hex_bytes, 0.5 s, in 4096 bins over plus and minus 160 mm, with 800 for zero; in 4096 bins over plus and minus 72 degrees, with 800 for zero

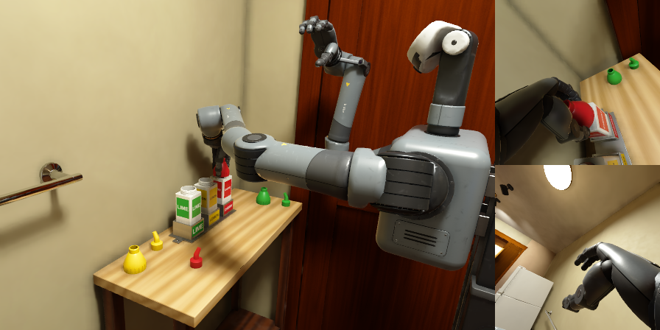R 176 -52 927, -47 32 -82, -27 -94 -21, 68, tips 17 4 124, 27 89 125, 6 89 125, -16 89 121. L -76 358 1144, 0 100 0, -16 0 -99, 49, tips 17 -14 124, 27 -80 125, 6 -80 125, -15 -74 121. Base. Camera 521, 1 28 96, 100 -4 0

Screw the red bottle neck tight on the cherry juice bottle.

8008008008008008004848008008008008008008008008008008008007FE7F58008008026576A07EF8E481A80875F81180078C80E8027D2800800800800
